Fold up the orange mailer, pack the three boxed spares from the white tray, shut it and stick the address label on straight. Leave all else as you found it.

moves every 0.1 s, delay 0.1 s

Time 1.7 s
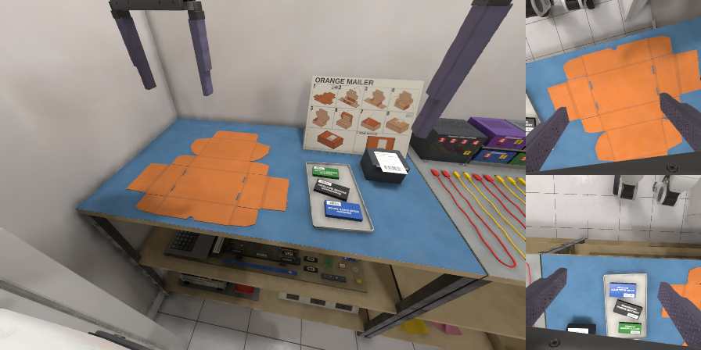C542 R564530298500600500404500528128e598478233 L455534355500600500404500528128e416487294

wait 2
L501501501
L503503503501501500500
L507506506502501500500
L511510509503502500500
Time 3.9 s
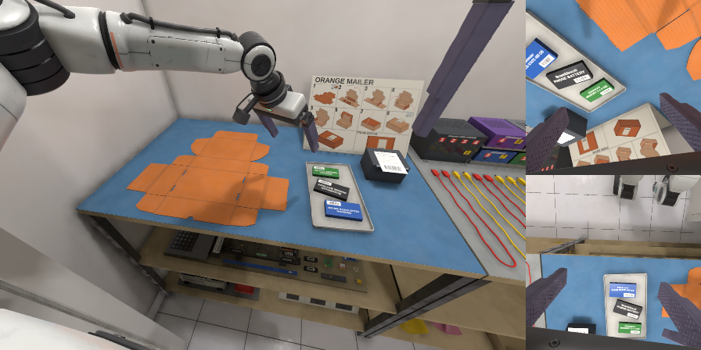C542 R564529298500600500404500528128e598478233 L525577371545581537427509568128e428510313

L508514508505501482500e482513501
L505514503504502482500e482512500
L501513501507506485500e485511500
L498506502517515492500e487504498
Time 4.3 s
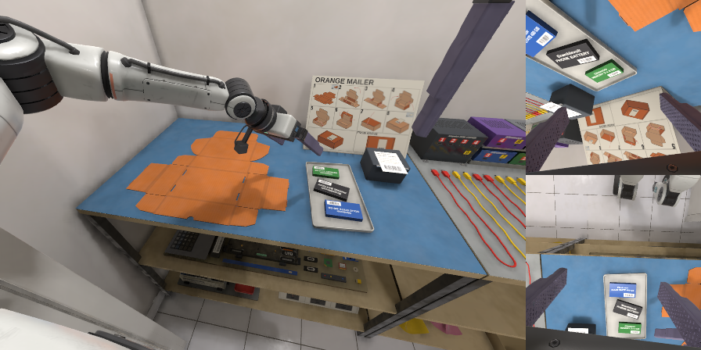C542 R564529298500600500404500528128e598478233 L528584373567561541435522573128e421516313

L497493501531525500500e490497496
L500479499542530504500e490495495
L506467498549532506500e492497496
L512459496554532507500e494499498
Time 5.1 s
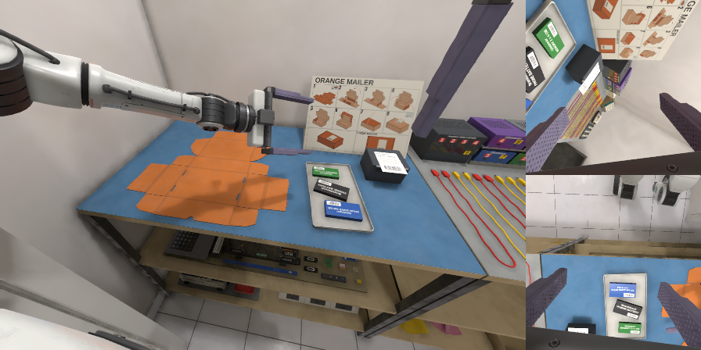C542 R564530298500600500404500528128e598478233 L533560369594524524512410542128e414515311

L498486476559529509500
L494494476556529509500
L489503478554529509500
L484510481553529509500
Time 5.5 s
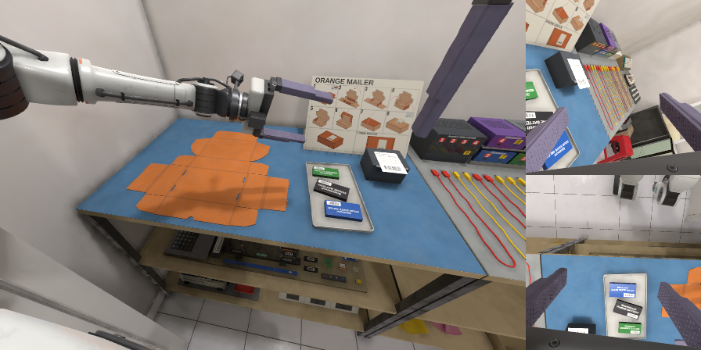C542 R564530298500600500404500528128e598478233 L531555357596528499521424438128e412515310

L479517483550530509500
L478521481544530510500
L482523473535531510500e501502501
L486523463525531511500e504505503
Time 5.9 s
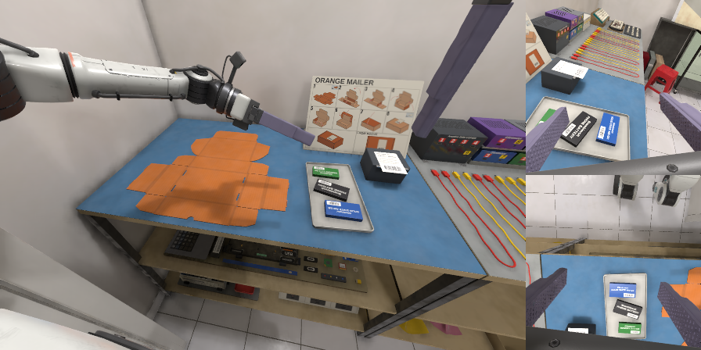C542 R564530298500600500404500528128e598478233 L522564348586548480487482402128e411516310

L486524461519530513500e507504504
L484522464516528513500e507503504
L481521471514525513500e507504504
L479520480514523512500e506504503
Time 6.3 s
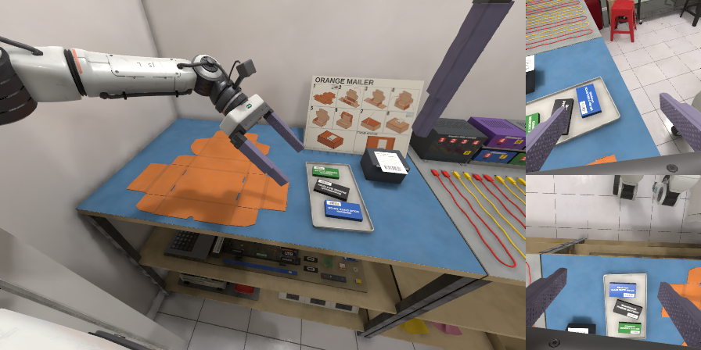C542 R564530298500600500404500528128e598478233 L516573333565567465452500412128e414518311

L478518488514521512500e506503503
L477515493513519512500e506503503
L478512498512517511500e506503503
L479510502512514511500e504503502
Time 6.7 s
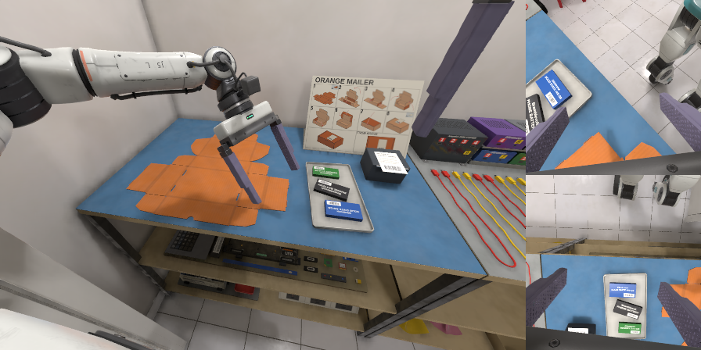C542 R564529298500600500404500528128e598478233 L506580329540585464427506432128e416519312

L480508505511512510500e504502502
L482505507510511509500e504502502
L485503508509509508500e504502502
L487502508507508507500e505502502
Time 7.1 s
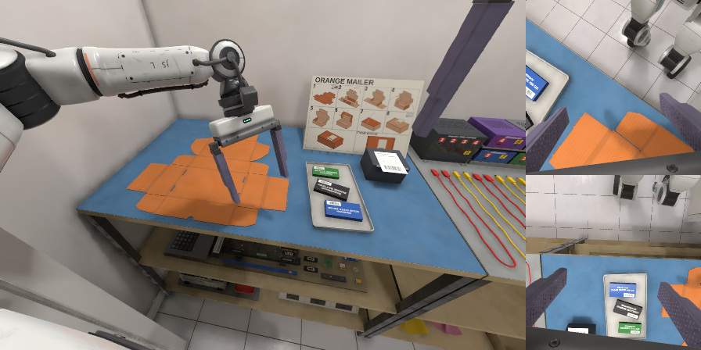C542 R564529298500600500404500528128e598478233 L497583331521594474415504448128e417520313

L488501508506506506500e503501501
L491500507506505505500e502501501
L493500505505504504500e502501501
L494500504503503503500e502501501
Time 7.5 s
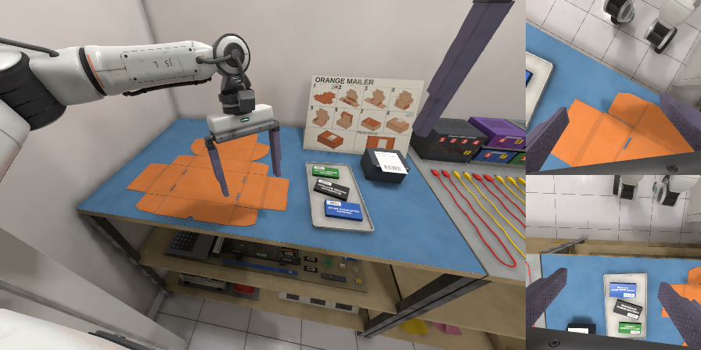C542 R564529298500600500404500528128e598478233 L492583335510598482410501456128e418521314

L496500503502501502500e502501501
L498500502501500501500
hold
hold
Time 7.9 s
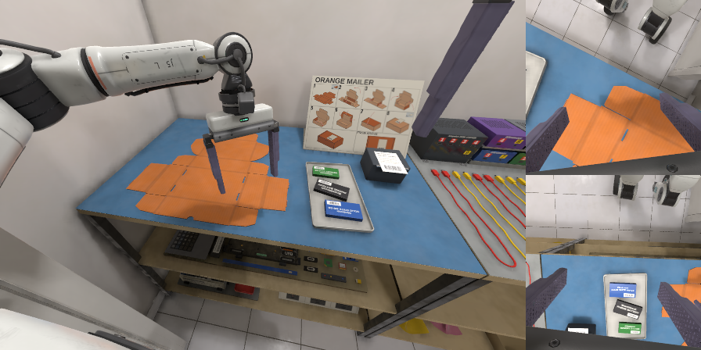C542 R564529298500600500404500528128e598478233 L491583336508598484409500458128e418521314

R498516514498514502460 L511514499513497499460
R497532528496528504460 L522528497525495498460
R497538534496533505460e498515531 L525532496528493498460
R497537534497533506500e501518529 L524528496525492498460
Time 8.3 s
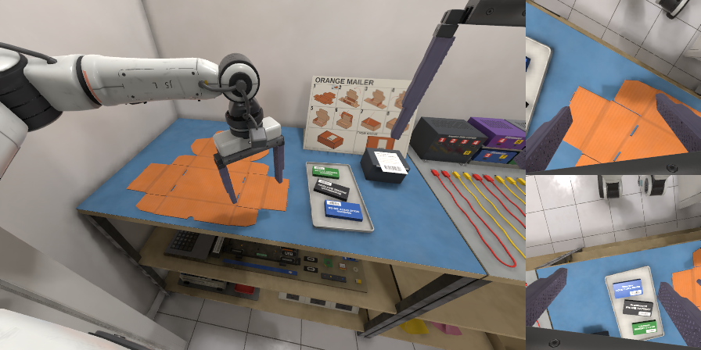C542 R563543310493600496423497564101e596481242 L500595334509598519413517453085e418521313

R497536533498532506460e505522526 L516516496515495498460
R497536532499532506460e506522523 L505505499505499498500
R496536533500533507460e508524519
R496536533500533507460 L499500500
